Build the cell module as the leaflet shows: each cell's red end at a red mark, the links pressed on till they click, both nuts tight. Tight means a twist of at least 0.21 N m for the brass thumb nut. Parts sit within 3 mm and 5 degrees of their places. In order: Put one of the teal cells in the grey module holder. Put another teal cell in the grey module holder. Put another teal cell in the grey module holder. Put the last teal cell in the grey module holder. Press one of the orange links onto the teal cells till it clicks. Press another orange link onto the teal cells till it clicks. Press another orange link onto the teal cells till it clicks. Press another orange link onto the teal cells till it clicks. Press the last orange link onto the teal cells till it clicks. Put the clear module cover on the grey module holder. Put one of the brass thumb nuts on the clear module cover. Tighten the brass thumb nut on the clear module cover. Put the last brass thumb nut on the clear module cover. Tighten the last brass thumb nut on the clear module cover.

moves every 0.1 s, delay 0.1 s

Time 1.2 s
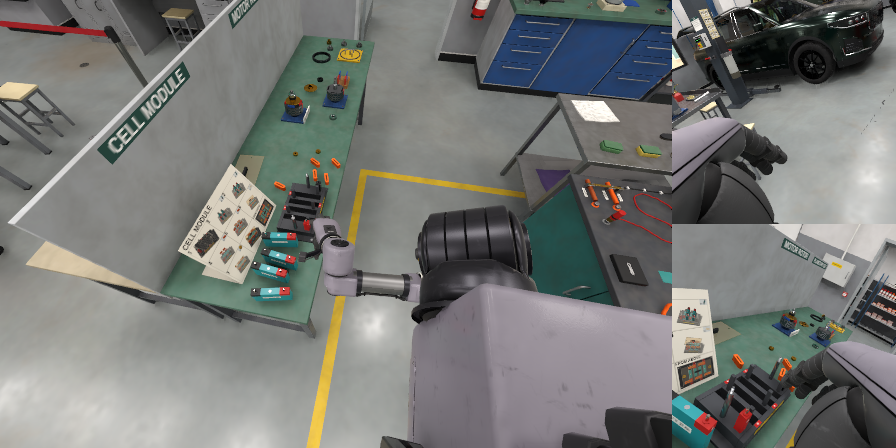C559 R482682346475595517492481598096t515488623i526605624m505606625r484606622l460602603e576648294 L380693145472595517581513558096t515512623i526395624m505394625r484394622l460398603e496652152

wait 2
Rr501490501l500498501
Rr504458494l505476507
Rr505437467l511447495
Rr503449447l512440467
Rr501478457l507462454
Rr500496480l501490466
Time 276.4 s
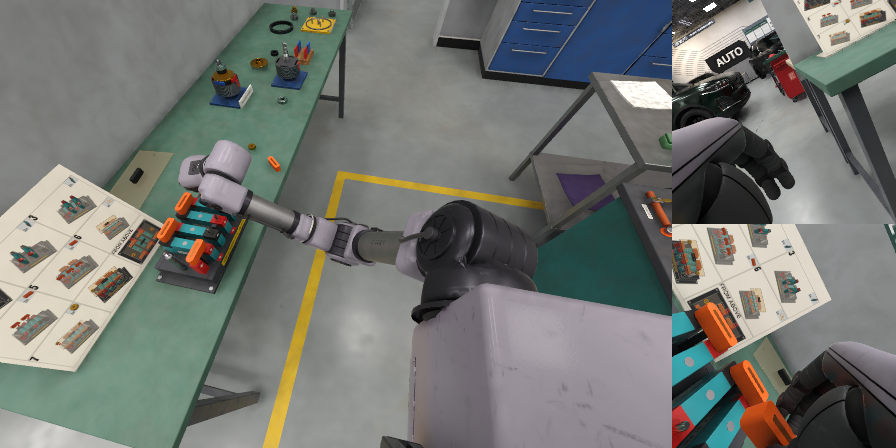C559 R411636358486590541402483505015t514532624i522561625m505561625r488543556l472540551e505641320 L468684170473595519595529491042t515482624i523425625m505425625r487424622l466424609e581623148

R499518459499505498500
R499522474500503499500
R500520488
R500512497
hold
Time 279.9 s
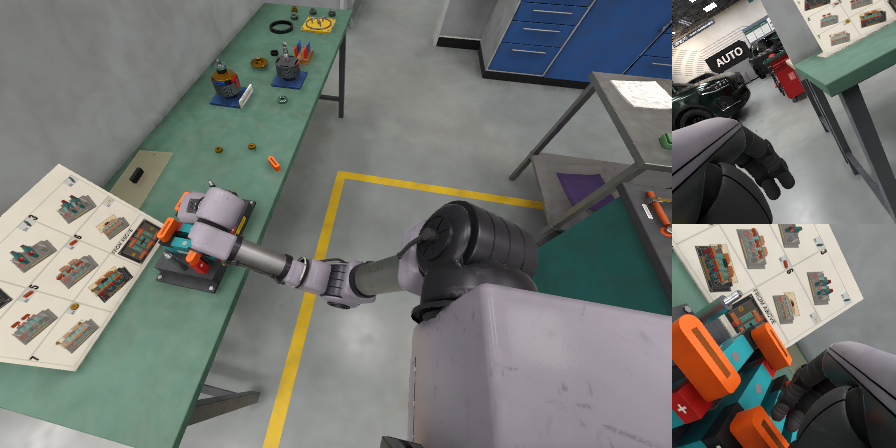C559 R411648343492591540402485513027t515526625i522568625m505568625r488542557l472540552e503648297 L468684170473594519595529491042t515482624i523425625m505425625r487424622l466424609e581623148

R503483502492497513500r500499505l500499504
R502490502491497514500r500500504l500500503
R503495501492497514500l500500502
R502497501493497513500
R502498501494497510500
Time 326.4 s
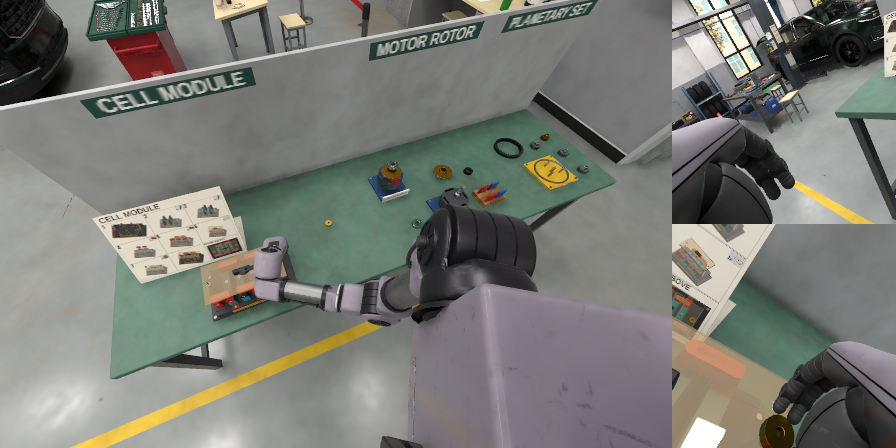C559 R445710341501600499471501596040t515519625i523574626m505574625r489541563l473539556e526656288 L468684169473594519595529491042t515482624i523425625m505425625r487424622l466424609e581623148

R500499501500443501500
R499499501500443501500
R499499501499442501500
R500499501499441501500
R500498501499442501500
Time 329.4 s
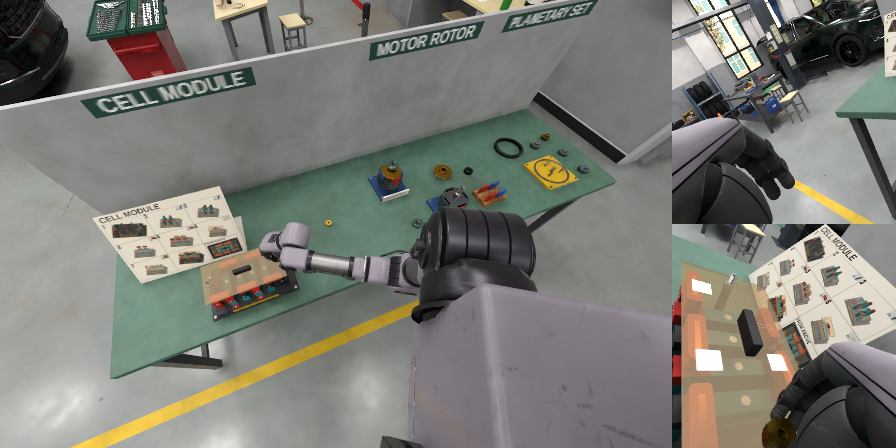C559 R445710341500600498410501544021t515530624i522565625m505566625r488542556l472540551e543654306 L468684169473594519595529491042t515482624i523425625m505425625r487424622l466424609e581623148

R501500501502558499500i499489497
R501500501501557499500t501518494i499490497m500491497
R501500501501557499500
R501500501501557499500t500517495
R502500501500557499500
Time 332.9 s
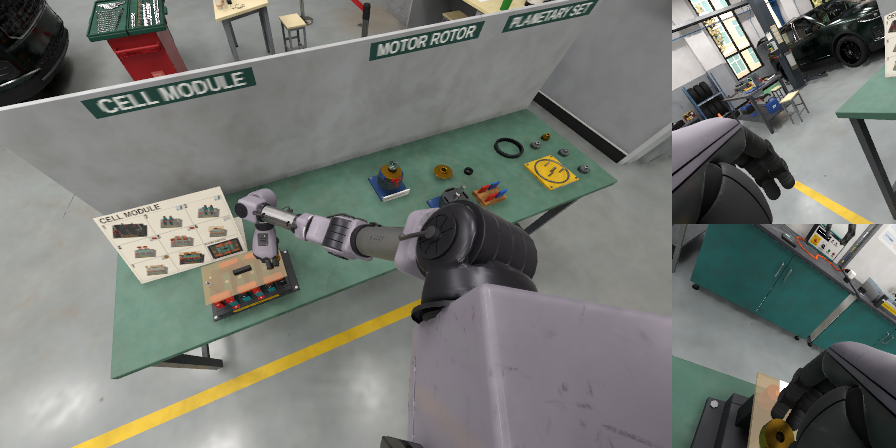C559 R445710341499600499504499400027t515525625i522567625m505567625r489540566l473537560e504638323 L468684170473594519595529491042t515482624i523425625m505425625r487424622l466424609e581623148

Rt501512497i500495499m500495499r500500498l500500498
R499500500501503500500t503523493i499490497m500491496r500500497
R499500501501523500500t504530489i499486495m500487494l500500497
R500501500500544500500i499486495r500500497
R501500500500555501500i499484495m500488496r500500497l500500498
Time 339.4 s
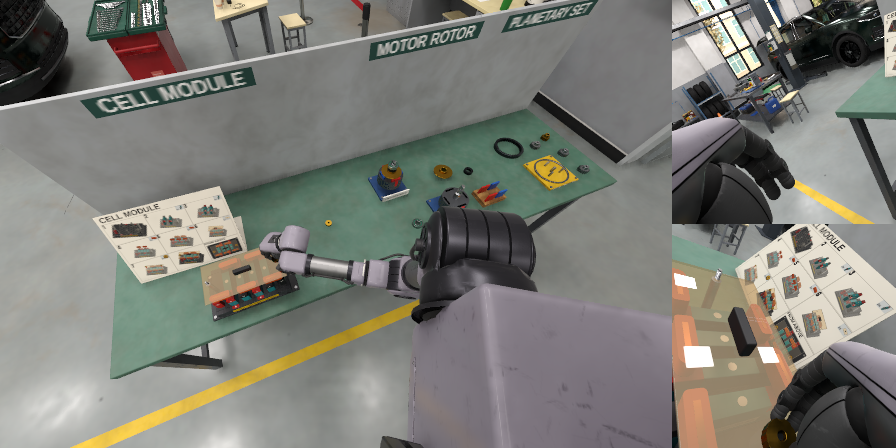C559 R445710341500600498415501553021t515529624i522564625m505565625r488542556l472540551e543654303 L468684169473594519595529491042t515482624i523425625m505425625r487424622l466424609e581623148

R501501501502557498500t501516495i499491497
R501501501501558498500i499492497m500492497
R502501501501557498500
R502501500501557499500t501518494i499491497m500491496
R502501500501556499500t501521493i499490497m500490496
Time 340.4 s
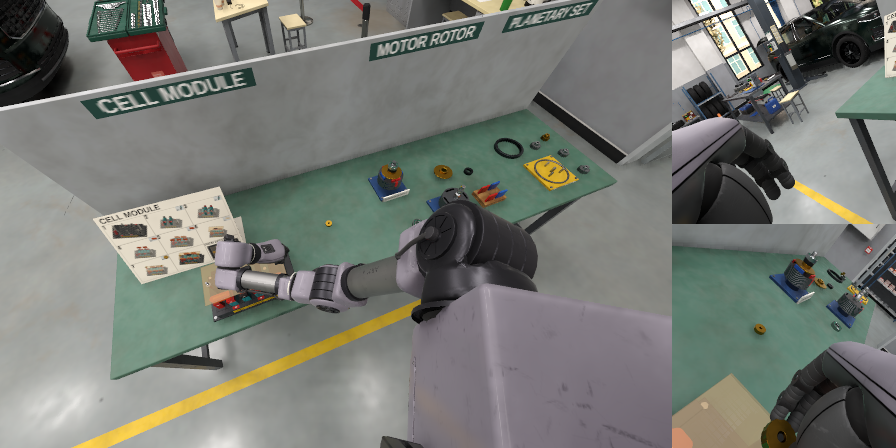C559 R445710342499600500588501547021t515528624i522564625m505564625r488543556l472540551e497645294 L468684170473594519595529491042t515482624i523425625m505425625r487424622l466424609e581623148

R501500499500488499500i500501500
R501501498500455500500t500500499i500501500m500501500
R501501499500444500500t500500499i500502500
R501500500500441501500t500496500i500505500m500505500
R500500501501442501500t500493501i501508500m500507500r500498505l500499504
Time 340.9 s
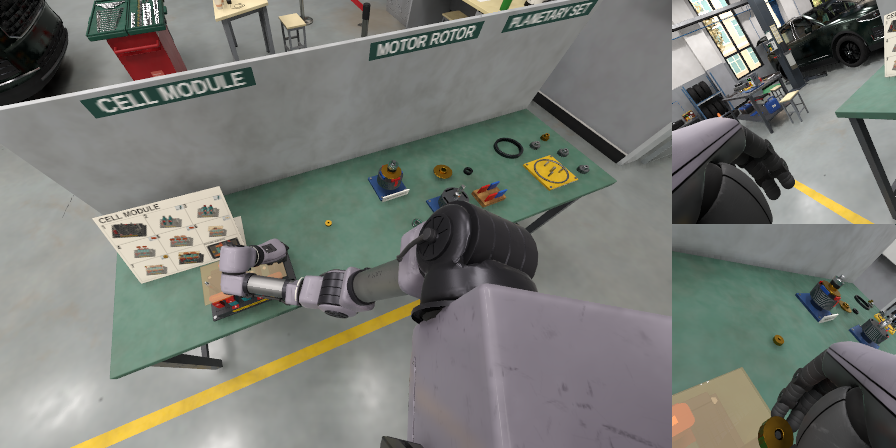C559 R445711341501600499560501580026t515525623i522567625m505566625r488543556l472540551e501648292 L468684169473594519595529491042t515482624i523425625m505425625r487424622l466424609e581623148

R500499501501442501500i501507500m500507500r500499505
R499499501501441501500t500497500i500504500r500500506l500499505
R500498501501441502500r500499506l500499504
R500498500501443502500i500499500l500499504
R500498501501442502500r500499503
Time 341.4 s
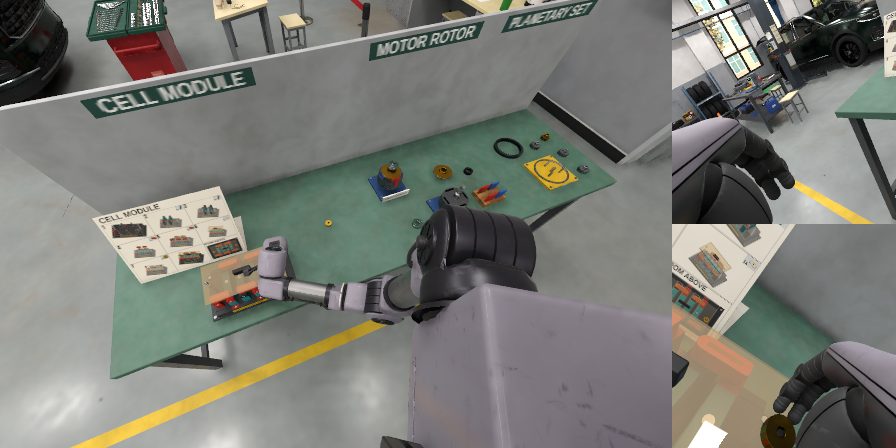C559 R445711341501600499463501593040t515519624i523575625m505574625r489541564l473538557e528656289 L468684169473594519595529491042t515482624i523425625m505425625r487424622l466424609e581623148

R499498501500441502500
R499497501500441502500
R499497501500443502500
R499497501500443502500
R499497501500442501500
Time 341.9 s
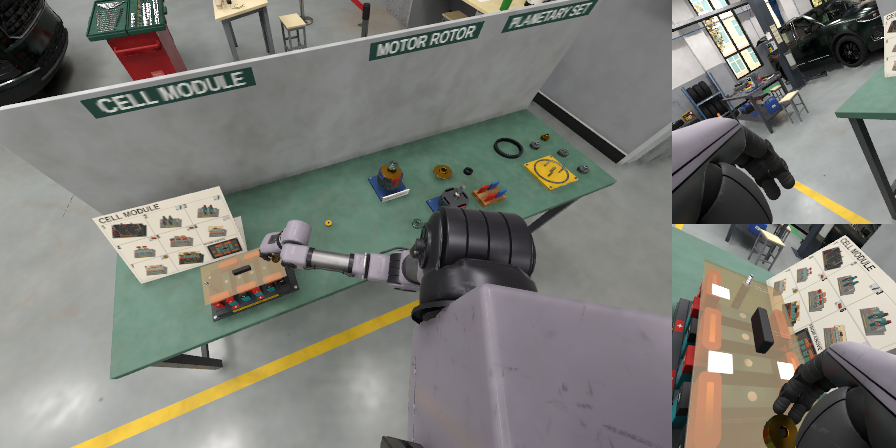C559 R445711341501600500401501514040t515519624i523574625m505574625r489540566l473538559e543653307 L468684169473594519595529491042t515482624i523425625m505425625r487424622l466424609e581623148

R499498501500442501500
R498497501499442502500
R499497501499442501500t500503500i500497500m500497500
R499498500499443501500t500506500i499493500m500494500
R498498500499454501500t500509500i499491500m500491500
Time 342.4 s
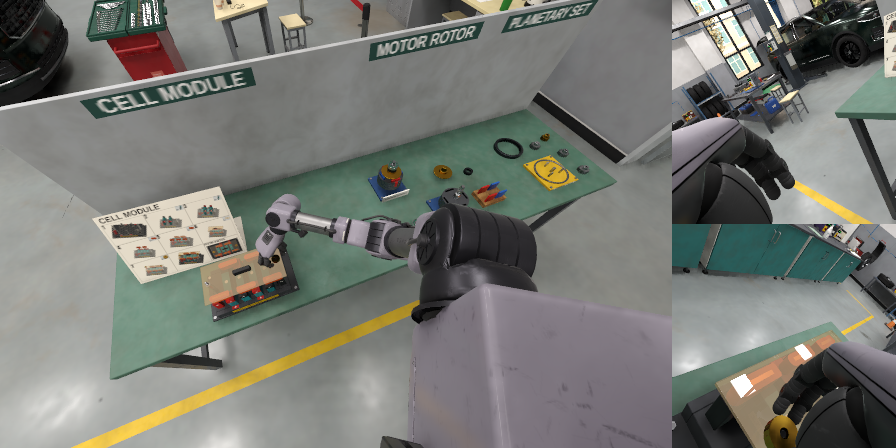C559 R445711341500600501437501422037t515521624i523572625m505572625r489540566l473538559e530645326 L468684170473594519595529491042t515482624i523425625m505425625r487424622l466424609e581623148

R498497500499477501500t500508500i500495500m500496500
R500499500500493500500t500503500i500496500m500495500
Rt500504499i500498499m500499499
Rt501515495i499492497m500493497r500500498l500500498
R500500501500512500500t502520494i499491497m500492497r500500497
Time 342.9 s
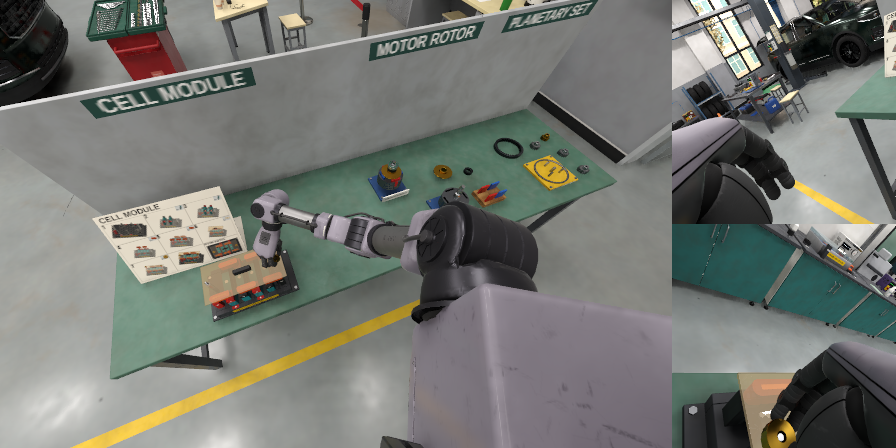C559 R445710341499600500464499407024t515527624i522565625m505565625r489540566l473538559e517642326 L468684170473594519595529491042t515482624i523425625m505425625r487424622l466424609e581623148

R499500501500534499500m500492497l500500497
R500500500500551499500t502519494i499490497m500491497r500500497
R500500500501556500500t502522493i499488497m500489496r500500497l500500498
R500500500501558501500t502524491i499487496m500488495l500500498
R500500501501558501500t503527490i499485496m500486495r500500497l500500498
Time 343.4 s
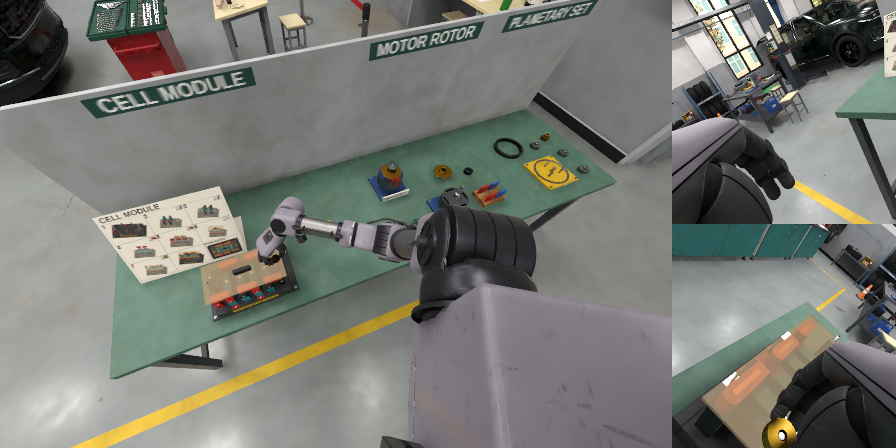C559 R445711341501600500411501454021t515529624i522564625m505565624r489540561l473538555e535646324 L468684169473594519595529491042t515482624i523425625m505425625r487424622l466424609e581623148

R500500501501557501500t503526490m500487495l500501498
R500500501501558500500t503525491i499486496r500501497l500501498
R500501502501557500500t502523492i499488496m500488496l500501498
R501501502501558499500t502520493i499489496m500490496l500501498
R501501501502557499500t502517495i499491497m500492497r500501499
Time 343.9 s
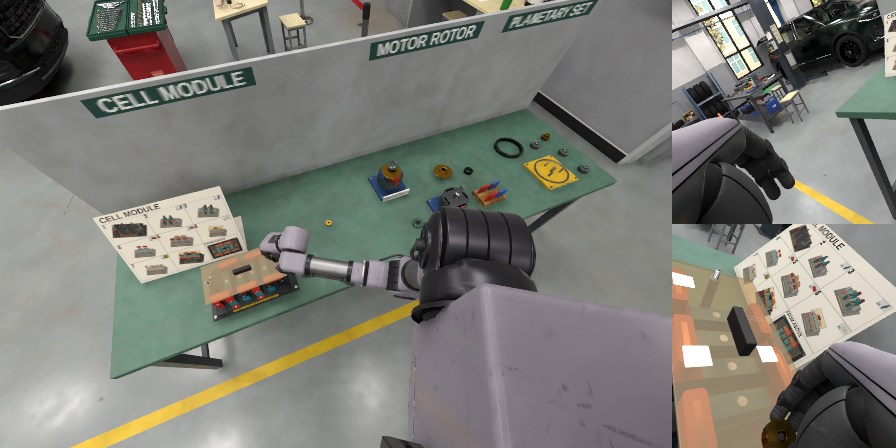C559 R445711341499600498416501554020t515529624i522564625m505565625r488541557l473539552e542654303 L468684169473594519595529491042t515482624i523425625m505425625r487424622l466424609e581623148

R501501501502557498500t501515495l500501499
R502501501501556498500t501514496i499492498m500493498r500501499
R502501501501557499500r500501499
R502501500501557499500t501517495i499491497m500492497
R502501500500557499500t500518494
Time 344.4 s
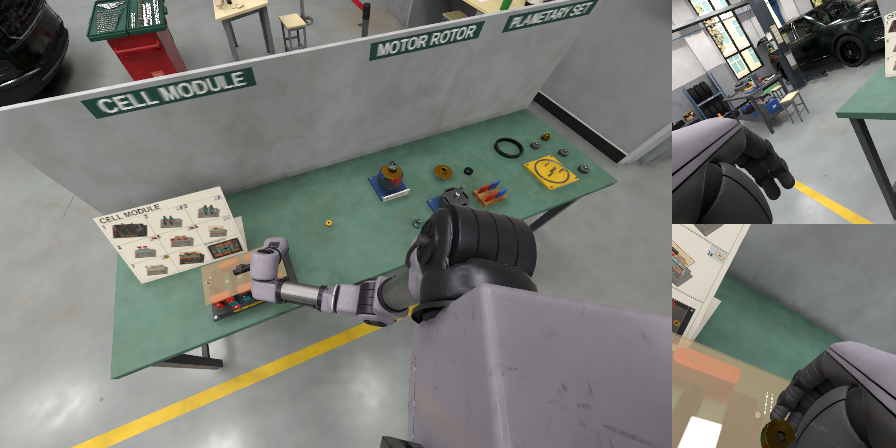C559 R444711341499600499504501600021t516528624i522564625m505564625r488543556l472540551e524655288 L468684169473594519595529491042t515482624i523425625m505425625r487424622l466424609e581623148

R502501500499556499500
R502501499499556499500t501520494i499491497m500492497
R502500499499557498500t500510498i500495499m500496499
R502500499499557499500t501500500i500500501m500499500
R502500499500531499500t500499500i500501500m500501500
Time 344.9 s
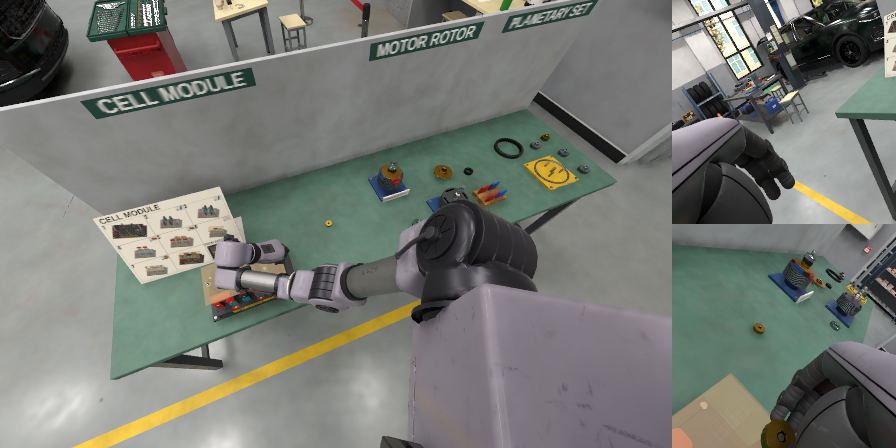C559 R445711342499600500588501547022t516527624i522564625m505564625r488543555l472540551e496645294 L468684170473594519595529491042t515482624i523425625m505425625r487424622l466424609e581623148

R501501499500487499500
R501502498500456500500t500500499i500501500m500501500
R501501499500444500500i500501500m500502500
R500500500500442500500t500496500i500505500m500505500r500500501
R499499501501441501500t499492500i501509499m500508500r500498505l500499504
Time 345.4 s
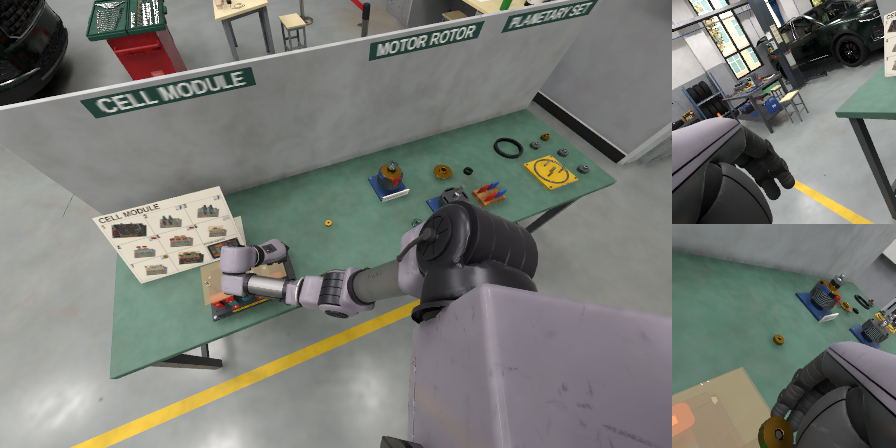C559 R445711341501600499560501580027t516525623i522567626m505566625r488543555l472540551e501648292 L468684169473594519595529491042t515482624i523425625m505425625r487424622l466424609e581623148

R500499500501442502500t499494500i501509499r500499505l501497505
R501499501501442501500t499497500i500504500r500499505l501498506
R500498501501442501500t500500501r500499505l500499504
R499498501501442502500r500499505l500500503
R500498501500441502500r500499504l500500502
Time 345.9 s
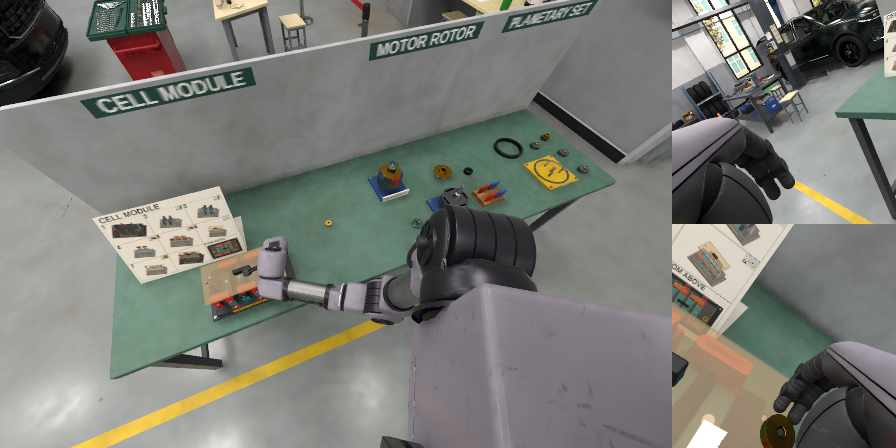C559 R445711341501600499463502593041t515519624i523575625m505574625r489541563l473538558e528656289 L468684170473594519595529491042t515482624i523425625m505425625r487424622l466424609e581623148

R500498501500442502500
R499498501500442502500
R499498500500441502500
R500498500500442502500
R500498500500442501500
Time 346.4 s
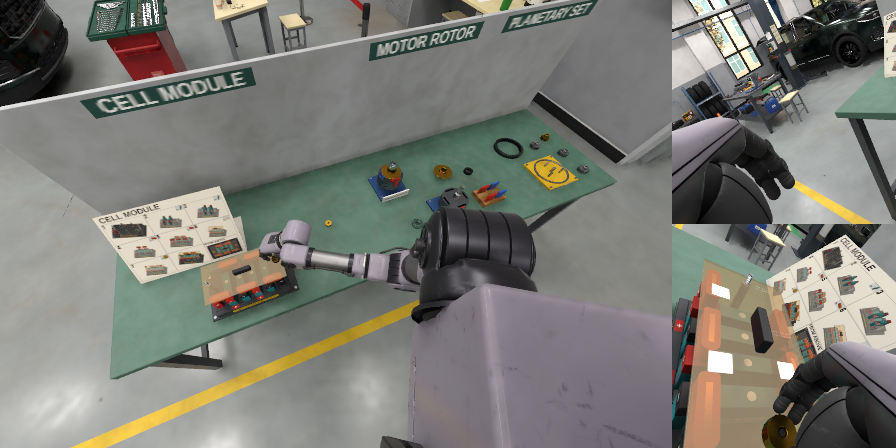C559 R445711341501600500401501514040t515519625i523574625m505574625r489540566l473538559e543653307 L468684170473594519595529491042t515482624i523425625m505425625r487424622l466424609e581623148

R499498501500442501500
R499498501499442501500
R499498501499442501500t500504499i500497500m500497500
R499498500499443501500t500508499i499494500m500494500
R498497500499454501500t500510500i499491500m500491500
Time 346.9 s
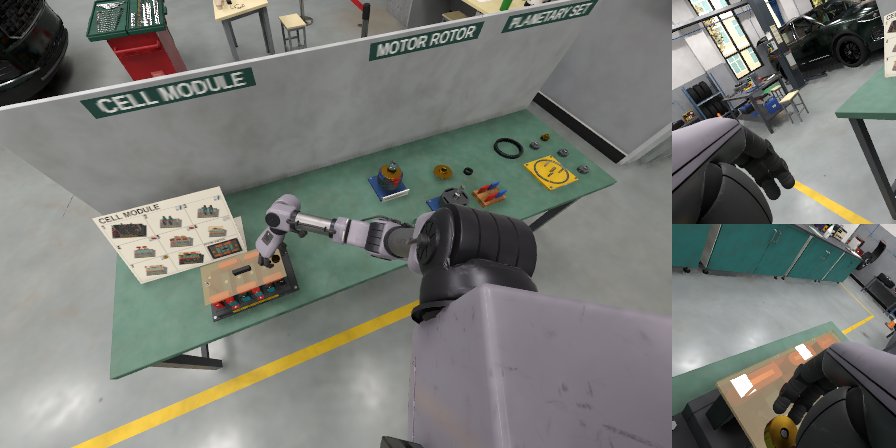C559 R445711341500600501438501422036t515521624i523573625m505572625r489540566l473538559e530645325 L468684170473594519595529491042t515482624i523425625m505425625r487424622l466424609e581623148

R498497500499477501500t500503500i500496500m500496500
Rt500497500i500496500m500496500
R500500500500499500500t500503499i500499500m500499500
Rt500512497i500495499m500495498r500500498l500500498
Rt501518495i499493498m500493497r500500497
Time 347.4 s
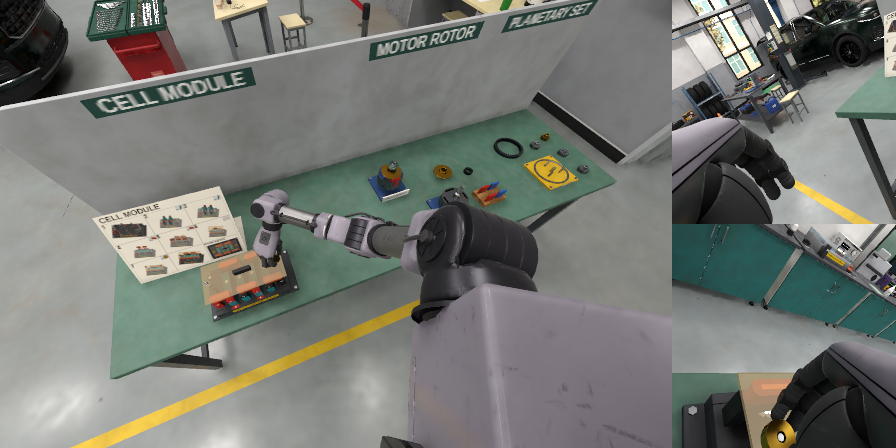C559 R445711341499600499464499407025t516526624i522566625m505565625r489540566l473538559e517642326 L468684170473594519595529491042t515482624i523425625m505425625r487424622l466424609e581623148

R500500500500512500500t501515496i500494498l500500497
R499500500501534499500t501516496i499493498m500493497r500500497
R500500500501551499500t501519495i499492498m500491497r500500497l500500498
R500500500500557500500t502521493i499491497m500490496l500500498
R500501501500557501500t502523492i499489497m500489496r500500497l500500498
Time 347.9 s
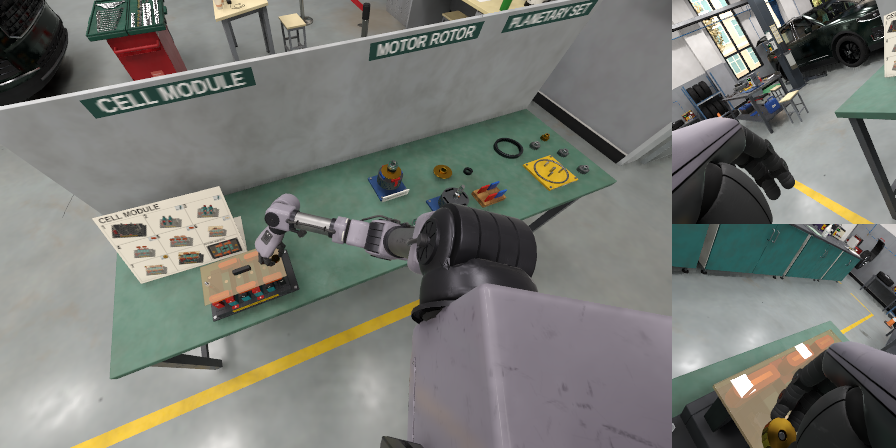C559 R445711341501600500422501437021t515529624i522565625m505565625r489540561l473538556e530645325 L468684169473594519595529491042t515482624i523425625m505425625r487424622l466424609e581623148

R500501501501558501500t503525491i499488496m500487495l500501498
R500500501501556501500i499487496r500501497l500501498
R500500501501557501500l500501498
R500501501501558500500t502524491i499488496r500501498l500501498
R500501501501557499500t502522492i499489496m500488495r500501499
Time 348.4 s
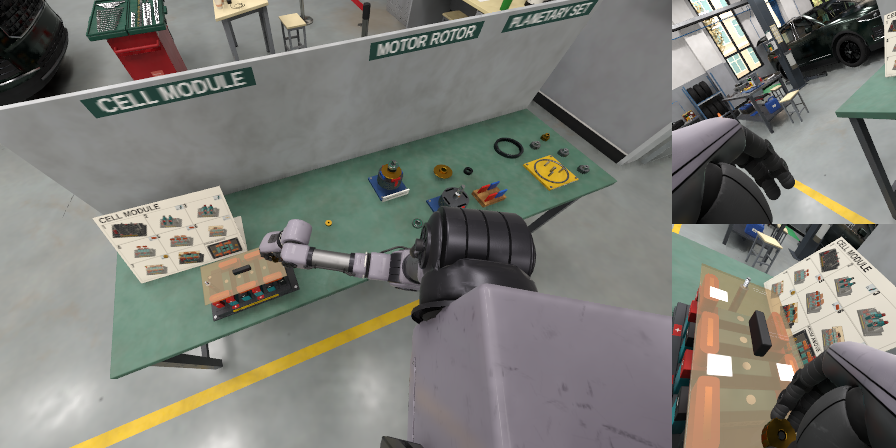C559 R445711341500600499407500535020t516529624i522565625m505565625r488541557l473539552e544653308 L468684169473595519595529491042t515482624i523425625m505425625r487424622l466424609e581623148

R501501501501556499500t502521493i499490497m500489496r500501499l500501499
R501501501501558499500t502520493r500501499
R501501501501557498500r500501499
R501501501501557498500t501520493m500490496
R502501501501557499500i499491497
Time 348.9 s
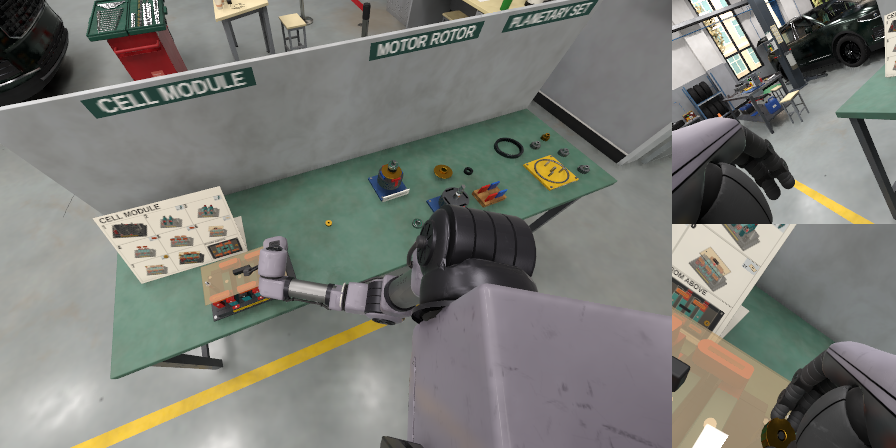C559 R444711341500600499483501599021t516529624i522565625m505565625r488543556l472540551e529656289 L468684169473594519595529491042t515482624i523425625m505425625r487424622l466424609e581623148

R502501501500556499500
R502501500500557499500
R502501500500557499500
R502501500499556499500t500511497i500496499m500495498
R502501500499556499500t501500500i500500501m500499500
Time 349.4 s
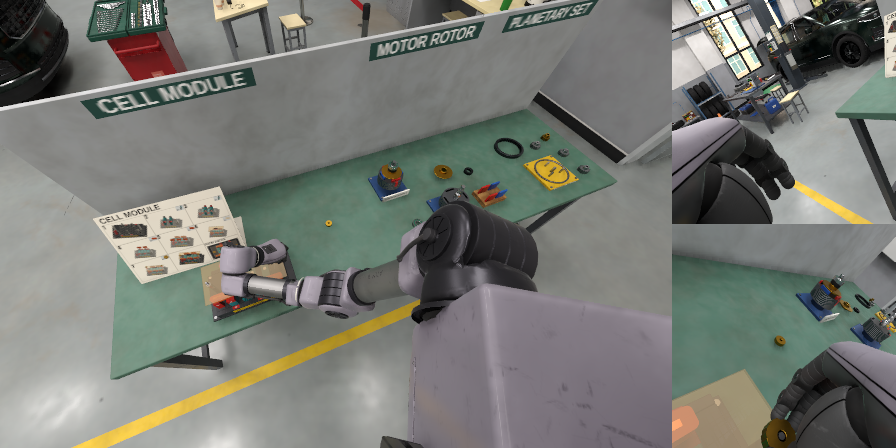C559 R444711342499600500576501564021t516529624i522564624m505564624r488543556l472540551e501648291 L468684170473594519595529491042t515482624i523425625m505425625r487424622l466424609e581623148

R502500499t500499500i500501500m500501500
R501500499500488499500i500501500
R501501498500455500500t500500499m500501500
R501501498500443500500i500502500m500501500
R501500500500442500500t500496500i500505500m500505500r500500501
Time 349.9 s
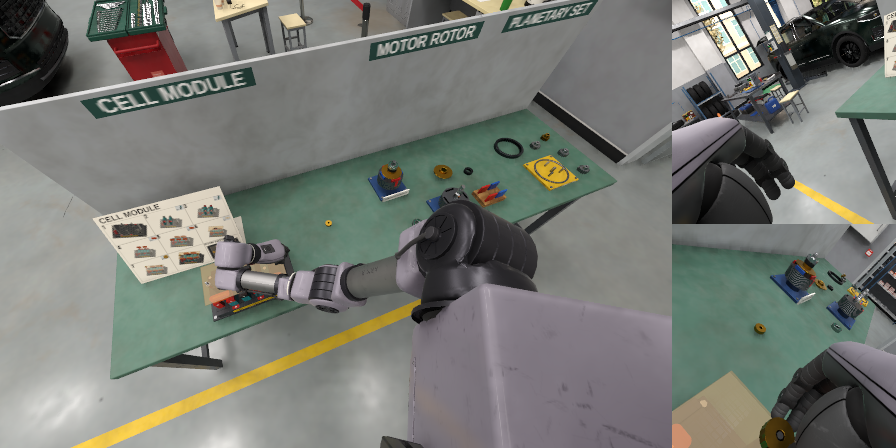C559 R445711341500600499575501566025t516526624i522566625m505566625r488543556l472540551e496645294 L468684169473594519595529491042t515482624i523425625m505425625r487424622l466424609e581623148

R500500501501442501500t499492500i501509500m500507500r500498505l500499504
R500499501501443501500t499492500r500497506l501498505
R500499500501443501500t499497501i500503501m500504501r500498507l501498506
R499498501501443502500r500499505l500499504
R500498501500442502500i500499500r500500504l500500503
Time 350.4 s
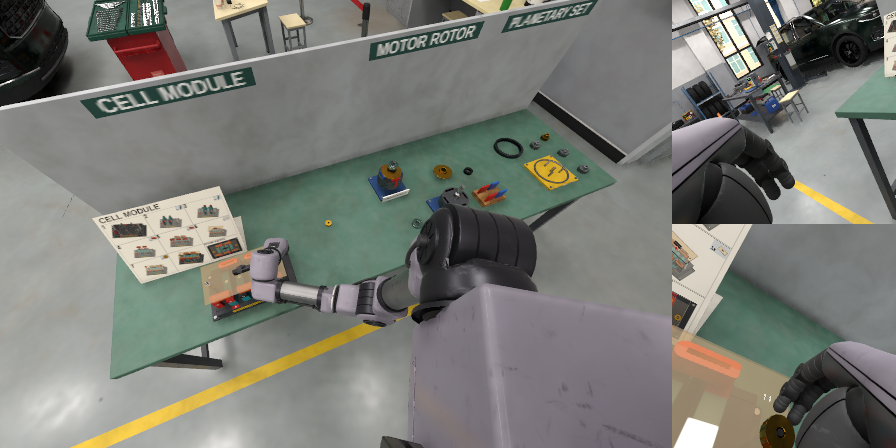C559 R445711341501600499482501598041t515518624i523575625m505573625r489540563l473538557e523655288 L468684170473594519595529491042t515482624i523425625m505425625r487424622l466424609e581623148

R500499500500441501500l500500502
R500499500501442502500
R500499500500442502500
R500499500500442501500
R499499500500443501500
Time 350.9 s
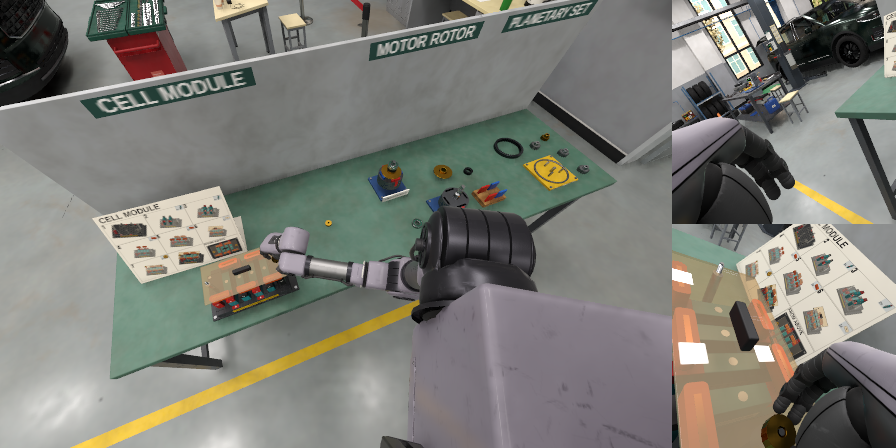C559 R445711341502600500406501534040t515519625i523574625m505574625r489540566l473538559e542655302 L468684170473594519595529491042t515482624i523425625m505425625r487424622l466424609e581623148

R499499500499442502500m500501500
R500499501499441501500
R500499501499441501500
R499499499499443501500t500504500i500497500m500497500
R499499499499443501500t500508500i499494500m500493500
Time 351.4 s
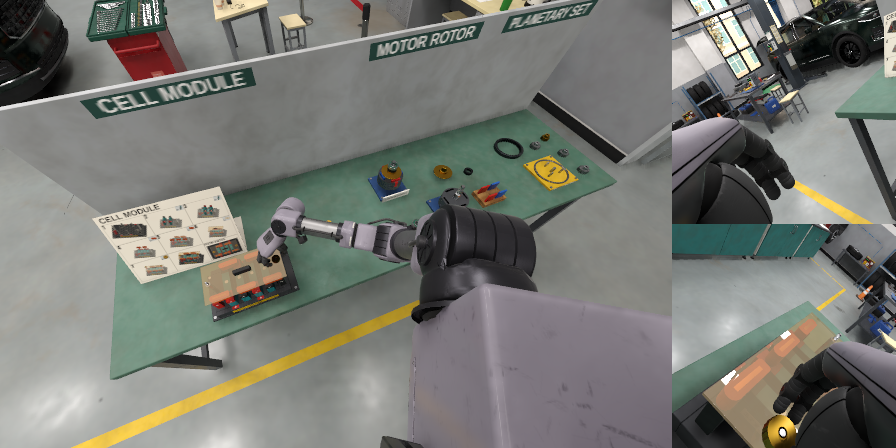C559 R445711341501600501422501437040t515519625i523574625m505574625r489540566l473538559e535646324 L468684170473594519595529491042t515482624i523425625m505425625r487424622l466424609e581623148

R499498500499453501500t500506500i499491500m500490500
R499498500499475500500t500505499i500496500m500495500
Rt499500500i500496500m500496500
Rt500506498m500498499
Rt501518495i499493498m500492497r500500498l500500498
